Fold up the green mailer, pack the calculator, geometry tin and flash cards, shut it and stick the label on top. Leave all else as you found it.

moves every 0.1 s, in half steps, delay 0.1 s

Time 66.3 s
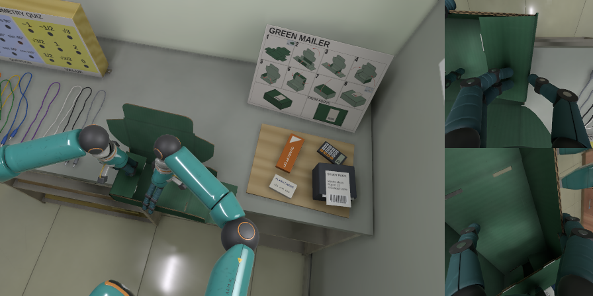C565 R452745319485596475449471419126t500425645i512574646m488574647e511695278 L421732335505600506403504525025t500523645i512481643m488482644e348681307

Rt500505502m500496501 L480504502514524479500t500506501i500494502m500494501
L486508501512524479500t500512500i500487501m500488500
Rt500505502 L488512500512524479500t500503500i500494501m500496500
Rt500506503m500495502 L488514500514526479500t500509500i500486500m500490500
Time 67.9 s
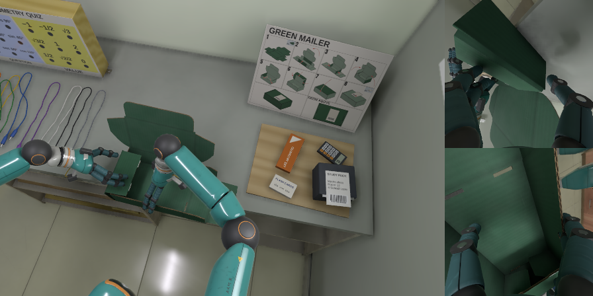C565 R452745319486596475449471419126t500425646i512574646m488574647e512695278 L416735338573567511460530587104t500558646i512432645m488442647e316695285

L514508508514524477500t500506500i500498501m500496500
L517514505506524476500t500510500i500491500m500489500
L523518504500528478500t500515497i500484495m500484496
L527514501497534486500t500513495i500482491m500484494
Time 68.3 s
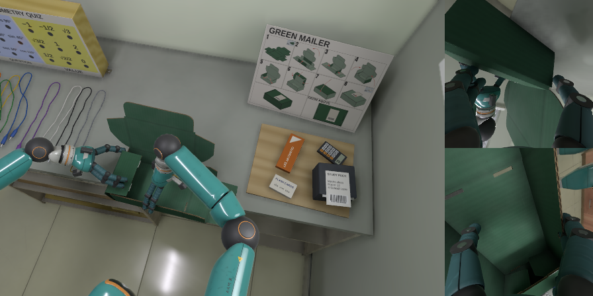C565 R452745319486596475449471419126t500425646i512574646m488574647e512695278 L419735339585553501481528594123t500569646i512426645m488433647e319705284

L526506497499536496500t500502500i500496498m500498500
L517500495500524500500t500501499i500498499m500499500
Rm500495502 L505498493500510500500t500493503i500509505m500501501
L498496490t500495503i500511506m500503502
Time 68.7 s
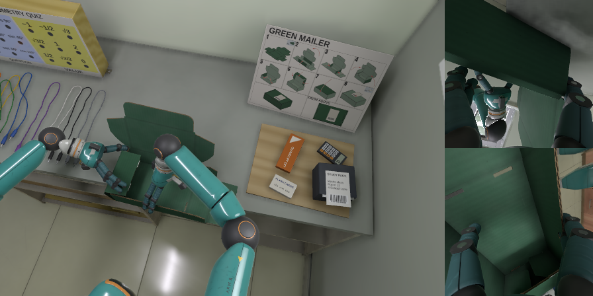C565 R452745319486596475449471419126t500426646i512574646m488574646e512695278 L424736338586547482504530595126t500581642i512413640m488422644e329710289

L496496493t500491505i500513506
L497500494502502500500t500481507i500517506m500511504
L497504494508502498500t500469508i500523506m500519505
L501508494512500500500t500468507i500522505m500519504
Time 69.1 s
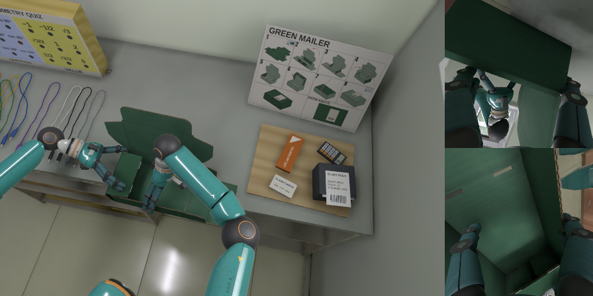C565 R452745319486596475449471419126t500426646i512574646m488575646e512695278 L423736338586547481505530595126t500577644i512426647m488426646e328710289

Rm500493503 L502510491514498499500t500477505i500515504m500513503
Ri500499501m500491503 L502508491512500500500t500488501i500508501m500504502
Lt500497499i500500499m500495500
Rm500489504 Lt500502499i500497499m500491499
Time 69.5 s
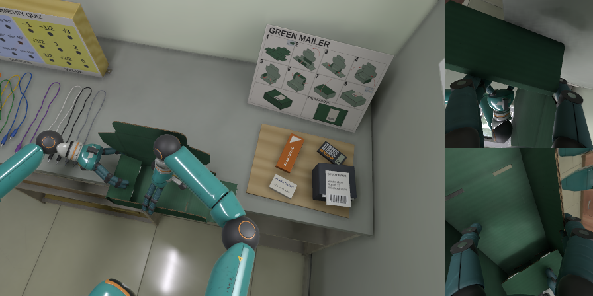C565 R452745319486596475451471418126t500427646i512576646m488577645e512695278 L422737337587547485505521598098t500558650i512441651m488444651e327711287

Ri500497501 Lt500504499i500494498m500491498
Rm500488504 Lt500504499i500492498m500492498
Ri500496502 L500502498t500504499i500492498m500494498
Rm500488505 Lt500503499m500495498
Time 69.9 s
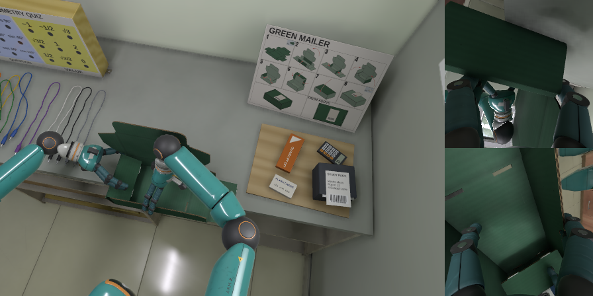C565 R452745319486596475451471418126t500427646i512575646m488577645e512695278 L423737337587547484506521598111t500565647i512438649m488434650e327711287

Rm500488505 Lt500502500i500496499
Rm500487505 L500502502500498502500t500501500i500497499
Lt500501500i500497499m500498499
Ri500496501m500486504
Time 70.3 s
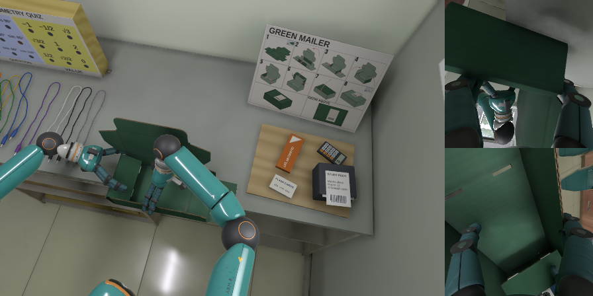C565 R452744319485596475451471418126t500426646i512575646m488576646e512695278 L423737336586548485506521598121t500569646i512433648m488429648e326711287

L498502502i500498499
Ri500496501
Rt500503501m500486505 L496502501500492500500t500500499m500499500
L488506500500478500500i500498500e462490473
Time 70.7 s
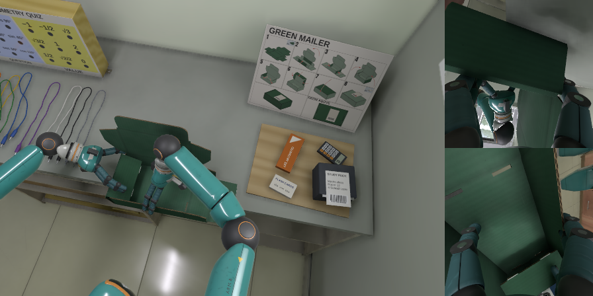C565 R451744318485596475451471418126t500426646i512574647m488575646e512695278 L423737336586548485505521598123t500570646i512431647m488428647e326711286

L481504498501468504500
Rm500485505 L479500496503468514500t500500501
L485500495498472521500t500497502i500502501m500503501
Rm500485505 L489502498490474522500t500490503i500507501m500508502
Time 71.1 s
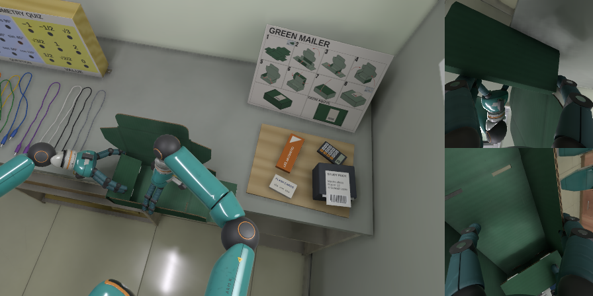C565 R451744318485596475451471418126t500425645i512573647m488575646e511695278 L419737336585552503485519597125t500571645i512430647m488427647e317706281

Rt500504502 L491504498486476521500t500479504i500515503m500516504
Ri500498501m500484505 L493506497483476520500t500470503i500523504m500523505
L495504497483474520500t500474501i500522503m500520503
Ri500499501 L495504497481474520500t500484499i500519501m500514501
